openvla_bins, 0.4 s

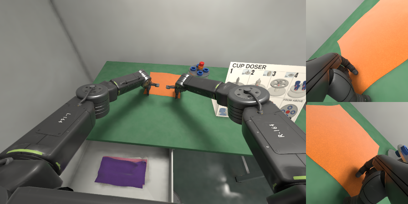R 154 -48 791, -1 69 72, 13 -72 68, 29, tips 13 10 105, 13 68 105, 6 36 63, -8 34 55, -18 33 50. L -29 -73 811, 0 69 73, -13 72 -68, 30, tips 12 -10 105, 12 -69 105, 5 -36 62, -8 -34 56, -18 -33 50. Base. Head 5 50. Camera 1440, 0 -64 -77

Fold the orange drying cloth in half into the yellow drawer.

127 133 124 128 128 128 93 128 128 128 128 128 128 128 128 128 128 128 128 128 128 128 128 133 124 128 128 128 91 128 128 128 128 129 129 128 128 128 128 128 128 128 128 128 128 128 128 128 128
